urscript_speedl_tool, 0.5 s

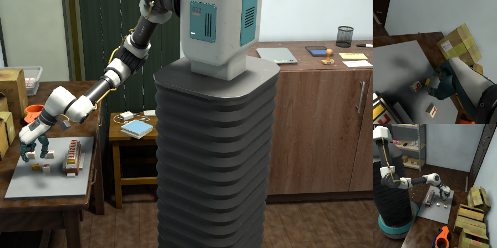R -495 899 1486, -8 98 15, -88 0 -48, 21, tips 15 21 124, 15 72 126, 7 43 74, -10 40 66, -21 39 59. Base. Camera 1712, 1 46 89, 100 -1 0

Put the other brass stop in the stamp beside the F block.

speedl(in_tool([0.008, 0.001, 0.048, -0.01, 0.02, -0.01]), a=5)
rq_move(197)
set_thumb([0.000, 0.000, 0.000])
set_index([0.000, 0.000, 0.000])
set_middle([0.000, 0.000, 0.000])
set_ring([0.000, 0.000, 0.000])
set_little([0.000, 0.000, 0.000])
set_base([0.000, 0.000, 0.000])
